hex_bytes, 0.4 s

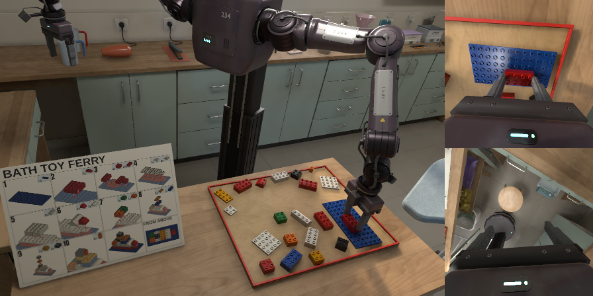R -514 419 1072, 0 100 0, -80 1 61, 110. L 476 729 698, 0 100 0, 30 0 -95, 57. Base. Camera 779, 5 57 82, 100 -8 0

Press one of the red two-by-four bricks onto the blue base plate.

8087CF7F57F97FD80000080681D73A8077FF80089E800800800
